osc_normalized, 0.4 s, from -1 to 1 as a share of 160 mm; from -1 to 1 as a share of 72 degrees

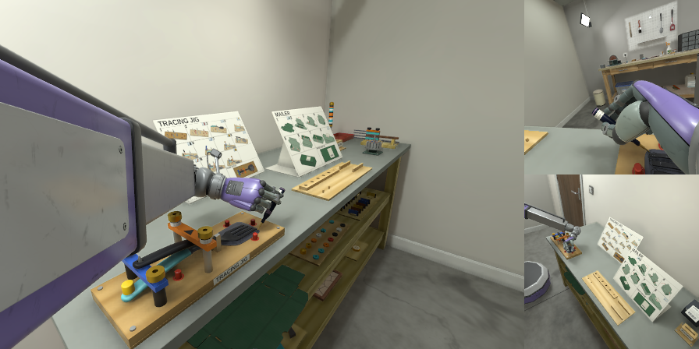R 276 -736 93, -45 -72 -54, -89 34 29, 11, tips 14 32 122, 23 59 122, 6 56 123, -8 28 64, -17 31 56. Base. Camera 42 -193 358, 42 -85 -32, -90 -44 -1

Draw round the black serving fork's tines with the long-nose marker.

[0.013, 0.019, -0.005, 0.000, 0.000, 0.000, 0.99, 0.000, 0.000, 0.000, 0.000, 0.000, 0.000, 0.000, 0.000, 0.000, 0.000, 0.000, 0.000, 0.000, 0.000, 0.000, 0.000, 0.000, 0.000]
